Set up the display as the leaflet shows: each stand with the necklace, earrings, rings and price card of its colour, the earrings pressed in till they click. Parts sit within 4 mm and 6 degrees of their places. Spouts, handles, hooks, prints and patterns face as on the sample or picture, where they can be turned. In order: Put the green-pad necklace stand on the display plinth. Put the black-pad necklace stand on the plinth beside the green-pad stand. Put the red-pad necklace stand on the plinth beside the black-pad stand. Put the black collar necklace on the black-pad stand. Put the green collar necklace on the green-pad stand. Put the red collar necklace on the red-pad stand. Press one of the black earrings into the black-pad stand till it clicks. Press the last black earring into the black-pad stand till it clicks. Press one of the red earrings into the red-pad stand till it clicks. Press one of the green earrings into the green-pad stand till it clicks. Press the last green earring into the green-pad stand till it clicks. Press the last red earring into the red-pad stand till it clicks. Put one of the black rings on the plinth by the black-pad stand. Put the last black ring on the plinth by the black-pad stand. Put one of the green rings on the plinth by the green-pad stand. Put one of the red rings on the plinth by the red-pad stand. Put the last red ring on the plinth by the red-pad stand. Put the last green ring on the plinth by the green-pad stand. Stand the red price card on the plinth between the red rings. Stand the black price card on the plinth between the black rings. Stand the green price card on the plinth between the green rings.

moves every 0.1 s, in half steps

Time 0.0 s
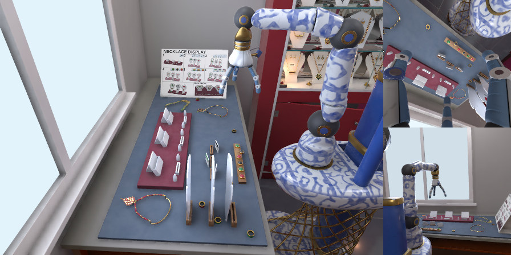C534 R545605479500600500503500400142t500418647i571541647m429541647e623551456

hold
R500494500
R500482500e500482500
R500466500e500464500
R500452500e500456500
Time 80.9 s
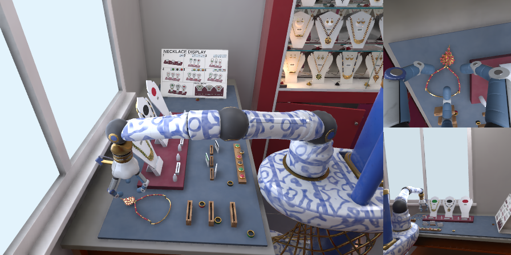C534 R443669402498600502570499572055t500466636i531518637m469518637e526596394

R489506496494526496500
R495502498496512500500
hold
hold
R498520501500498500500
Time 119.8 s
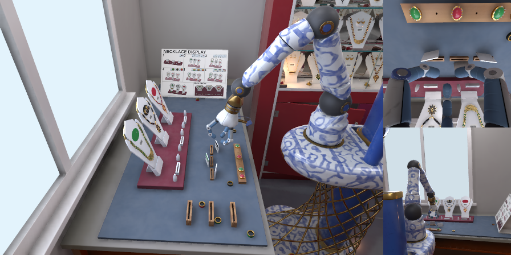C534 R530663465475597501446487417032t500476633i521512633m479512633e601542455

R587536475498500466500
R580534478499500468500
R563526483499500474500
R541518489499500483500
R519508494
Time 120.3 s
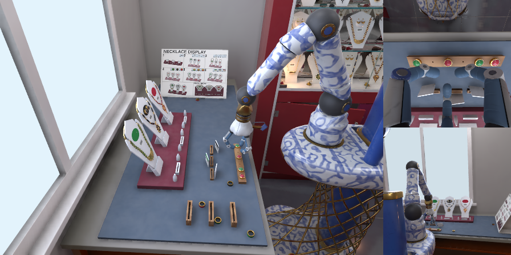C534 R549670460499600500445499417032t500476633i521512633m479512633e600543452

R506502499
hold
R500500500
R500504500
R500516500
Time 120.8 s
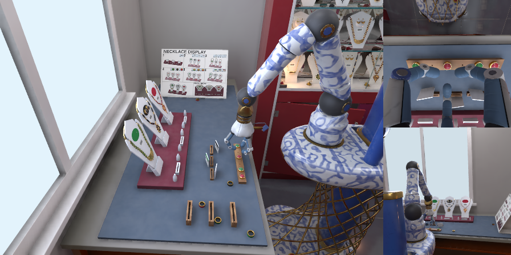C534 R550672460499600500444500417032t500476633i521512633m479512633e599543452

R500530500
R500538500
R500538500
R500532500500500500500
R500524500
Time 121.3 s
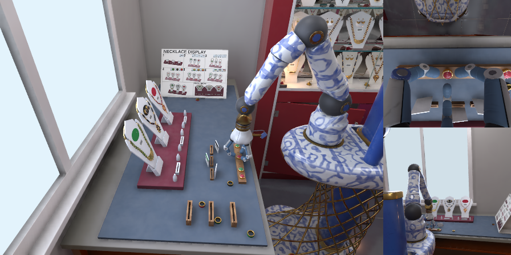C534 R550681460500600500444500417032t500476633i521512633m479512633e592548452

R500512500
hold
hold
R500500500
Rt500505500i497498500m503498500
Rt500507500i495497500m505497500
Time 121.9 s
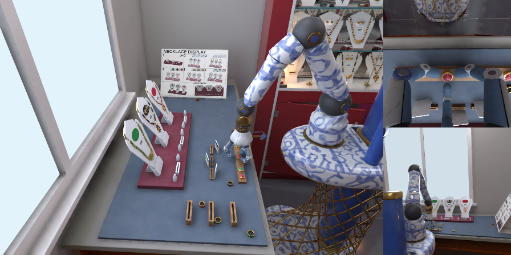C534 R550682460500600500444500417029t500479633i520511633m481511633e591549452

hold
Rt500504500i495497500m505497500
Rt500503500i495497500m505497500
Rt500503500i495497500m505497500
Rt500499499i499499499m501499499
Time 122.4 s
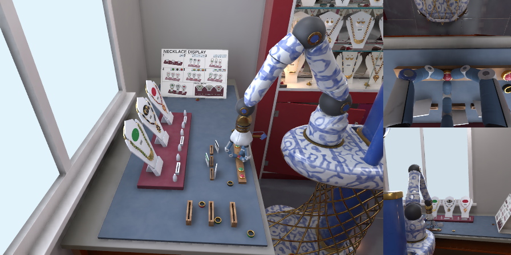C534 R550682460500600500444500417016t500484633i514508634m486508634e591549452

Rt500503497i494497495m505497495
Ri495497496m505498496
Rt500504498i495497497m505497497
Rt500505498i494497497m506496497
Rt500505497i493496496m507496496
Rt500506497
R500498500i492495495m508495495
R500486500t500507496i491494494m509495494
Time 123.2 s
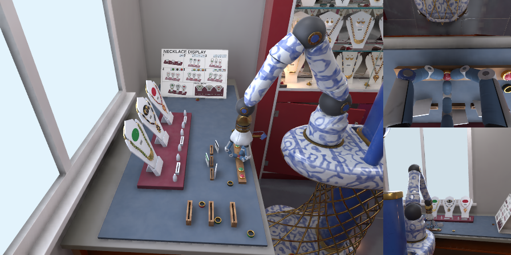C534 R550681460500600500444500417016t500484633i514508633m486508633e591549452

R497470503
R489454509500500504500t500508495i490494493m510494493
R474448520500500509500i489493492m511493492e533478505
R452454541501500517500t500509494m512493492
R431464557502500525500i488493491m512492491
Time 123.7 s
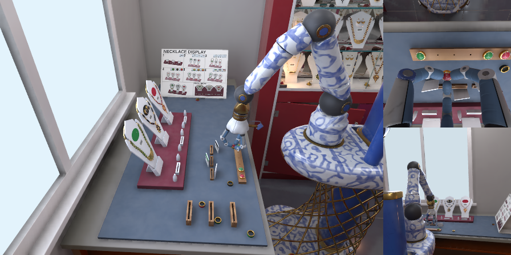C534 R542670466490600500445495417016t500484633i514508633m487508633e598544454

R421468563503500527500t500510493i487492490m513492490
R421468563503500527500
R421468563502500530500
R422468565503500531500
R422468565502500530500
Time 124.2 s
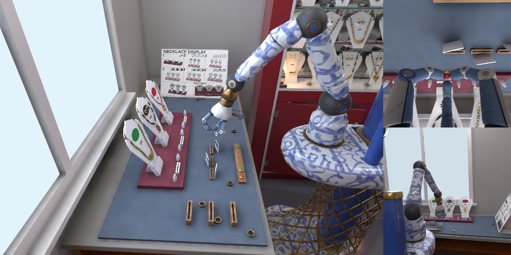C534 R520661484465594502448482416016t500484633i514508633m487508633e597544464

R422468561502500530500
R422468561502500530500
R421468563502500530500
R421468563502500530500
R420470561503500531500
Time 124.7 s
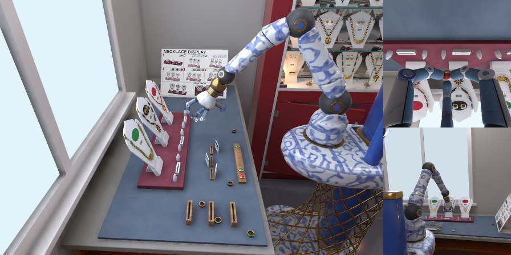C534 R500653499444583503453472416016t500484633i514508633m487508633e594547480

R420470561501498532500
R420468561500498530500
R418466562500500530500
R417468560502500530500
R418468562503500531500
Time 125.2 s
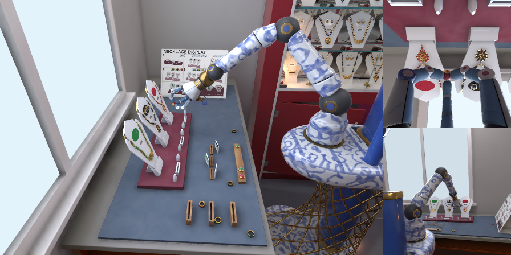C534 R478644516424565504462462415016t500484633i514508633m487508633e592557504

R419468560501500532500
R423468558500500530500
R429472553501498528500
R444480542501498522500
R463486530500500515500
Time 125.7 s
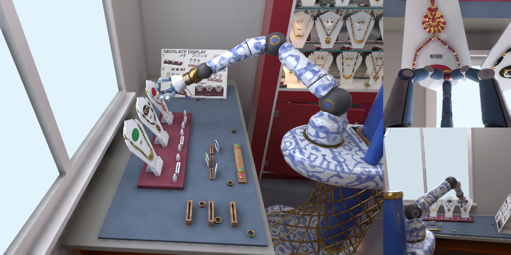C534 R458636532411545505473455415016t500484633i514508633m487508633e589575520

R481492511
R494498501500500504500
hold
Rt500511493m513491490
R497500499
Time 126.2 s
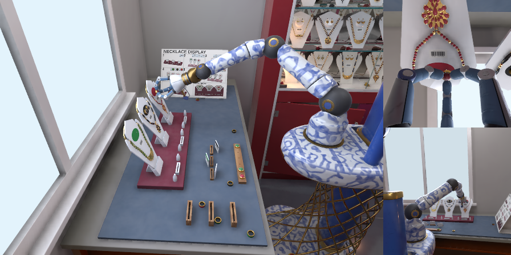C534 R456635533410542505474454415016t500484633i514508633m487508633e589579522

R492502501500502500500
R486504504
R486504502
R489504500
hold
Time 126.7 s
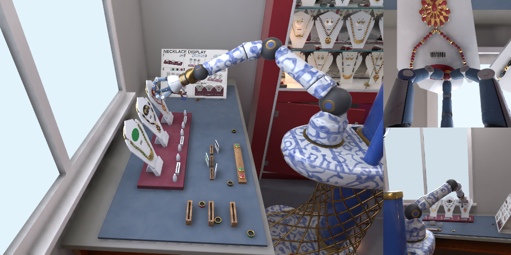C534 R453636533410542505474454415016t500484633i514508633m486508633e586581521

hold
R500500500
R496502500
R494504501
R492504501
R494502501t500511492i488491491m513490490
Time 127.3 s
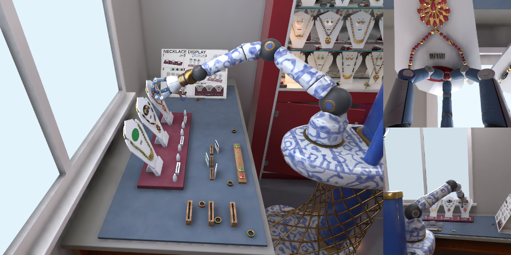C534 R452637533410542505474454415016t500484633i514508633m486508633e584582520

R496502500
hold
R496502500
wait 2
R500500500
R504498500
R504498500
